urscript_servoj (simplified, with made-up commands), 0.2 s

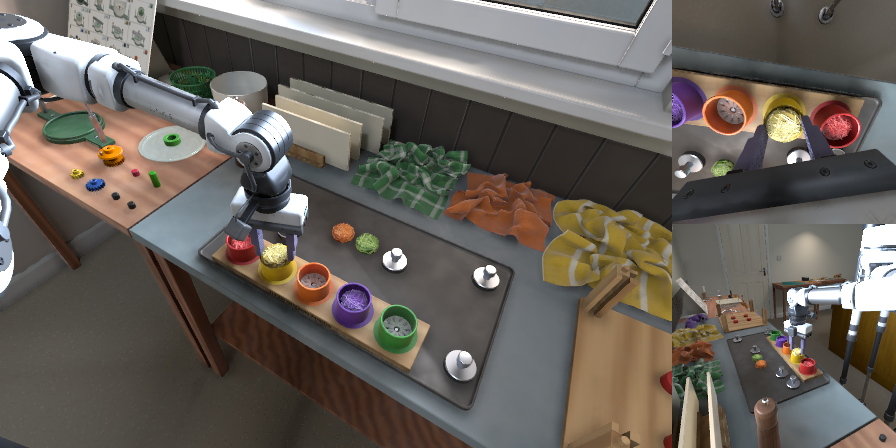R joints -54 92 101 136 -84 -81 -102, 563 -74 76, 0 0 -100, -34 94 0, 47. Torso joints 654. Base. Camera 248 -352 568, 62 32 -72, 49 -87 4
servoj([-0.9451, 1.6105, 1.7646, 2.3679, -1.4629, -1.4110, -1.7718])
rq_move(146)
set_torso([0.654])
set_base([0.000, 0.000, 0.0000])

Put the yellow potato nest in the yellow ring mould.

servoj([-0.9435, 1.6048, 1.7755, 2.3651, -1.4522, -1.4074, -1.7722])
rq_move(118)
set_base([0.000, 0.000, 0.0002])
